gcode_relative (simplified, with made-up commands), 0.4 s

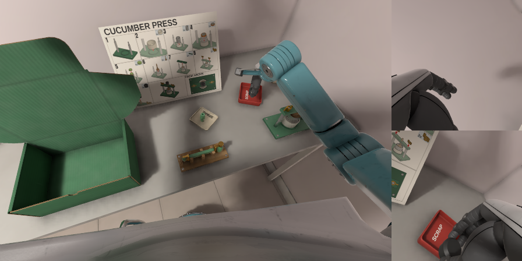R 545 -275 116, 0 0 -100, 91 -40 0, 27, tips 15 23 124, 21 65 126, 4 65 125. L 580 61 601, 42 -11 -90, -87 22 -44, 96, tips 15 12 123, 21 -106 124, 4 -106 125. Base. Camera 125 -8 560, 52 -6 -85, -12 -99 0

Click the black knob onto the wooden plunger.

T1 G91 G1 X-46.0 Y-70.4 Z38.3 A0.0 B0.0 C0.0 S12.0
